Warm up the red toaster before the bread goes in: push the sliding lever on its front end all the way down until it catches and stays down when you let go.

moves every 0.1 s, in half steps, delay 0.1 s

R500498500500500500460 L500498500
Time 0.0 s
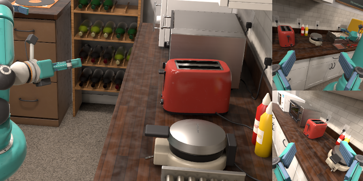C523 R453624581572507570566462435096e394590604 L391610680586507449450484415096e277603677

R510504514501498504460
R528512535501496511460
R547520556500496519460
R558526568501498523460
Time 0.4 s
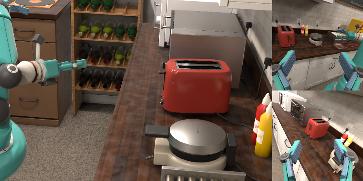C523 R461627589568513572572470437054e387590603 L391610680586507449450484415096e277603677

R560526573501500523460
R558526572499504523460
R556524571499508523468
R554522573499512521500
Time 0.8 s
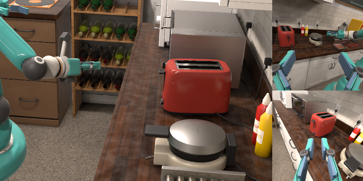C523 R472633603567523571574481436003e373591590 L391610680586507449450484415096e277603677

R553522575500514519500
R553522575500516519500
R556522578501518517500
R557522582501520517500
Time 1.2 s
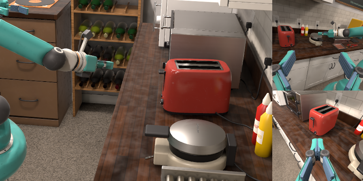C523 R484638620570533563569491428000e377593573 L390610680586507449450484415096e277603677

R558522587498520518500
R557520589496522518500
R557516589496524518500
R554516590494524517500
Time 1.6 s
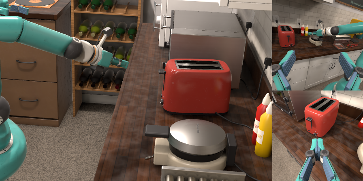C523 R497643639574544551558498418000e397594571 L391610680586507449450484415096e277603677

R554516590494524519500
R554516590494524519500
R553516587492524516500
R550514584493522515500
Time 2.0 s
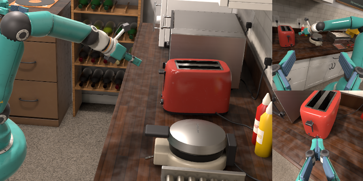C523 R508647658575557535542500409000e417596587 L391610680586507449450484415096e277603677

R542514575494520513500
R536512563496518511500
R524506542498512506500
R511500518
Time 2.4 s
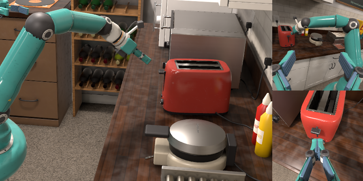C523 R517650672573564523530500405000e428602603 L391610680586507449450484415096e277603677

hold
hold
R499498497500500500500
R500498500
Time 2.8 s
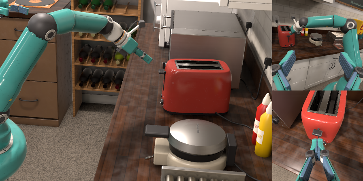C523 R517650672573564523530500405000e428602604 L391610680586507449450484415096e277603677

R506498502
R530504512
R553512520
R552524521
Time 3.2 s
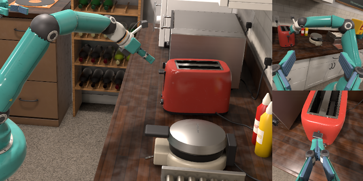C523 R524653675573564523530500405000e432605608 L391610680586507449450484415096e277603677

R535532514
R515534505
R504538501
R500550500
